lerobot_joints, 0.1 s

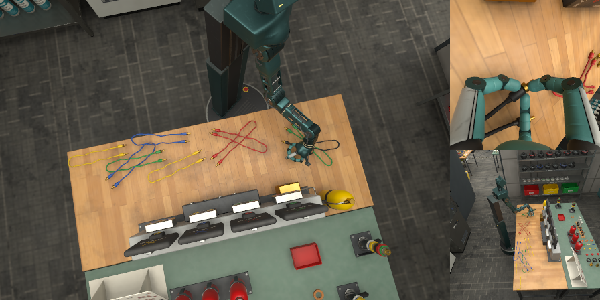R joints 3 16 81 -24 -68 159, 488 -149 39, -21 -58 -79, -95 -7 31, 17, tips 0 -17 136, 13 8 136, -16 9 136. Torso joints 710. Base. Camera 327 -520 1482, -9 11 -99, 74 67 0
{"j1.pos": 3.0, "j2.pos": 15.7, "j3.pos": 81.2, "j4.pos": -23.8, "j5.pos": -68.5, "j6.pos": 158.6, "grip.pos": 11, "thumb_x.pos": 0.0, "thumb_y.pos": -17.2, "thumb_z.pos": 136.0, "index_x.pos": 13.1, "index_y.pos": 7.6, "index_z.pos": 135.6, "middle_x.pos": -15.5, "middle_y.pos": 9.0, "middle_z.pos": 135.5, "t1.pos": 709.9, "forward.pos": 0.0, "left.pos": 0.0, "turn_left.pos": 0.0}

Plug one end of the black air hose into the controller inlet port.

{"j1.pos": 3.0, "j2.pos": 15.7, "j3.pos": 81.5, "j4.pos": -23.7, "j5.pos": -68.6, "j6.pos": 158.5, "grip.pos": 1, "thumb_x.pos": 0.0, "thumb_y.pos": -11.3, "thumb_z.pos": 132.0, "index_x.pos": 12.6, "index_y.pos": 8.3, "index_z.pos": 136.1, "middle_x.pos": -9.6, "middle_y.pos": 1.0, "middle_z.pos": 129.5, "t1.pos": 709.9, "forward.pos": 0.0, "left.pos": 0.0, "turn_left.pos": 0.0}
